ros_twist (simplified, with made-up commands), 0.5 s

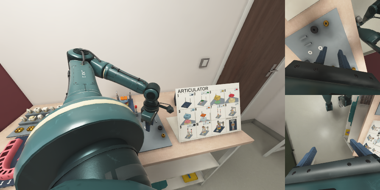R 390 -148 372, 0 0 -100, 0 100 0, 110. L 276 348 108, 0 1 -100, -84 -54 0, 36. Base. Head 60 32. Camera 75 77 512, 42 73 -53, 86 -50 0

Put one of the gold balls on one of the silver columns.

right_twist: {linear: {x: 0.000, y: 0.000, z: 0.000}, angular: {x: 0.00, y: 0.00, z: 0.00}}
right_gripper: {position: 0.110}
left_twist: {linear: {x: 0.006, y: -0.059, z: -0.033}, angular: {x: 0.00, y: 0.00, z: 0.01}}
left_gripper: {position: 0.036}
cmd_vel: {linear: {x: 0.000, y: 0.000}, angular: {z: 0.000}}
head: {pan: 0.00, tilt: 0.00}
